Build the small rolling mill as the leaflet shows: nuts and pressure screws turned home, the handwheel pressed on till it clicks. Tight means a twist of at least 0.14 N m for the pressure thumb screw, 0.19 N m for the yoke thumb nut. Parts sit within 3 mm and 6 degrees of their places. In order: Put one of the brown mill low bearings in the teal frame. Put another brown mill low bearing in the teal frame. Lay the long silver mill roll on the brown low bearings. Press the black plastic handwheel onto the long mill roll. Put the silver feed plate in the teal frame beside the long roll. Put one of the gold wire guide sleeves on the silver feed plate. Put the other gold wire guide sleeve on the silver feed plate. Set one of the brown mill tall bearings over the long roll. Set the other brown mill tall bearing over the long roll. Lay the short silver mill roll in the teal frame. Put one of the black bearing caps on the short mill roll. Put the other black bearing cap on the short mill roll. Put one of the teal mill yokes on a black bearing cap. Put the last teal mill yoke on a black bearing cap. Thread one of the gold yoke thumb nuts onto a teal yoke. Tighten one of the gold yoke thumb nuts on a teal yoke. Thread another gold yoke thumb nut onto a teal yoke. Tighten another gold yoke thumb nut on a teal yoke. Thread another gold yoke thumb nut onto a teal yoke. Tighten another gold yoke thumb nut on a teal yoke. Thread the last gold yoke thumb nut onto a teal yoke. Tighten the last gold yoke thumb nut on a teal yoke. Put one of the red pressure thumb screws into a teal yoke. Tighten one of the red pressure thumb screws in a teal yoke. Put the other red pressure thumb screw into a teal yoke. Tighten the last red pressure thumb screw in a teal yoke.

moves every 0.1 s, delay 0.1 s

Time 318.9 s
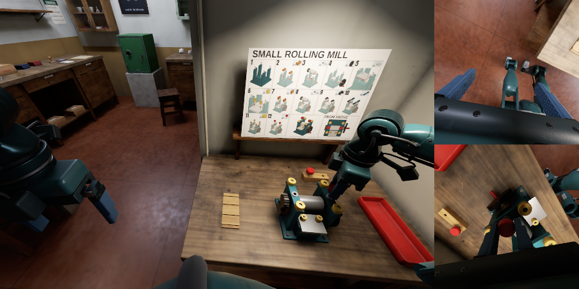C539 R581601321500600500449500414029e629548263 L436575286501600500599499513110e373512246

R500500500499500500511
hold
R500500500500500500500
hold
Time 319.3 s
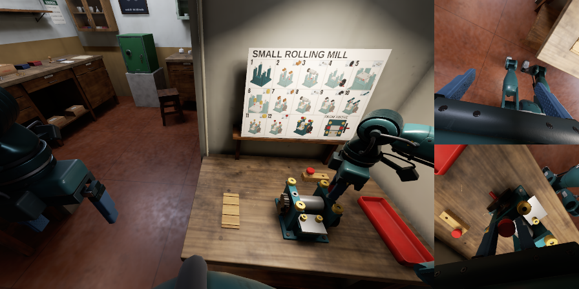C539 R581601321500600499448500415037e629548263 L436575286501600500599499513110e373512246

hold
R500500500500486500500
R500501501500463500500
R500500500500448500500
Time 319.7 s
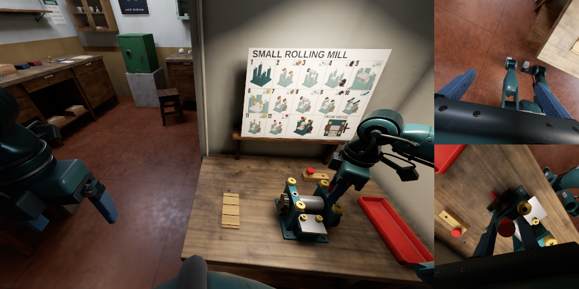C539 R581601321500600500453500412040e629548263 L436575286501600500599499513110e373512246

R500500500500444500500
R500500500500443500500
R500500500500443500500
R500500500500444501500
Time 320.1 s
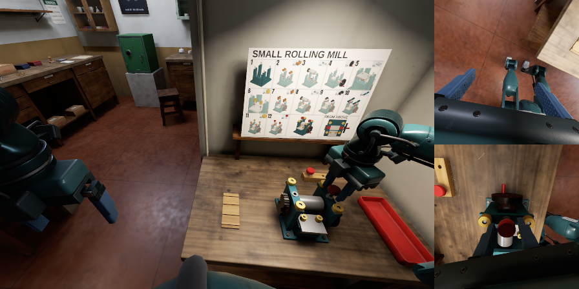C539 R581601321500600500530500405040e629549263 L436575286501600500599499513110e373512246

R500500500500444501500
R500500500500443500500
R500500500500443500500
R500500500500444500500
